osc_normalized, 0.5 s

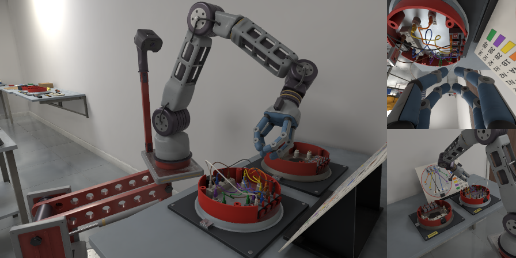R 427 -514 174, -64 -29 -71, 40 -92 1, 10, tips 18 -13 146, 18 13 147, -18 8 146, -18 -10 147. Base. Camera 23 -1037 414, 34 90 -27, 93 -36 -2

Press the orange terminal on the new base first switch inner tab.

[0.076, 0.010, -0.199, -0.078, -0.051, 0.097, 0.84, 0.000, 0.000, 0.000, 0.000, 0.000, 0.000, 0.000, 0.000, 0.000, 0.000, 0.000, 0.000, 0.000, 0.000, 0.000]
